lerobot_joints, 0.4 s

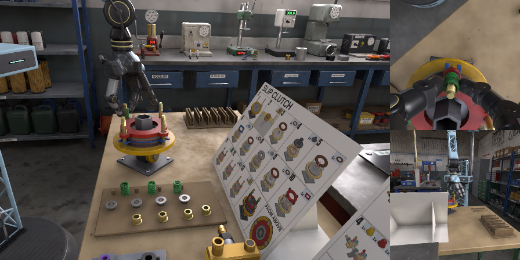R joints -7 30 12 124 -12 27 -48, 562 158 1006, 0 0 -100, 24 97 0, 16, tips 0 -26 176, 30 97 176, 0 13 178, -30 105 172. Torso joints 622. Base. Camera 991 -570 1308, -24 88 -41, 96 28 4
{"j1.pos": -7.0, "j2.pos": 29.9, "j3.pos": 12.1, "j4.pos": 124.1, "j5.pos": -12.4, "j6.pos": 27.2, "j7.pos": -47.6, "grip.pos": 10, "thumb_x.pos": 0.0, "thumb_y.pos": -25.7, "thumb_z.pos": 175.6, "index_x.pos": 30.3, "index_y.pos": 97.0, "index_z.pos": 175.7, "middle_x.pos": 0.0, "middle_y.pos": 13.3, "middle_z.pos": 178.0, "ring_x.pos": -30.3, "ring_y.pos": 104.7, "ring_z.pos": 172.4, "t1.pos": 622.1, "forward.pos": 0.0, "left.pos": 0.0, "turn_left.pos": 0.0}

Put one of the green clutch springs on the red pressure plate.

{"j1.pos": -6.2, "j2.pos": 27.7, "j3.pos": 13.0, "j4.pos": 123.9, "j5.pos": -11.5, "j6.pos": 29.6, "j7.pos": -48.2, "grip.pos": 12, "thumb_x.pos": 0.0, "thumb_y.pos": -27.7, "thumb_z.pos": 175.9, "index_x.pos": 30.3, "index_y.pos": 96.6, "index_z.pos": 175.9, "middle_x.pos": 0.0, "middle_y.pos": 14.4, "middle_z.pos": 178.0, "ring_x.pos": -30.3, "ring_y.pos": 106.2, "ring_z.pos": 171.9, "t1.pos": 622.3, "forward.pos": 0.0, "left.pos": 0.0, "turn_left.pos": 0.0}
